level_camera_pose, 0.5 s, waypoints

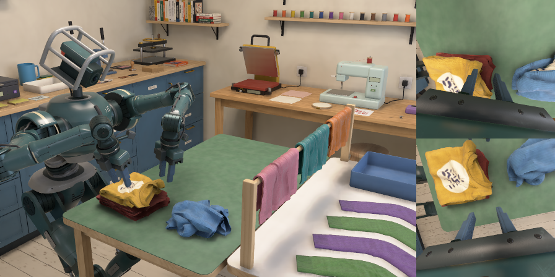R -279 589 1259, 17 95 26, 83 0 -55, 47. L -150 641 1411, -13 99 6, 66 14 -74, 36. Base. Camera 1534, 0 33 94, 100 0 0
R430647565517595526583500445047 L463660603487599506566514426036 B500500500

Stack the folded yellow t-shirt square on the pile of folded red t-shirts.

L458666605494600503583506445036
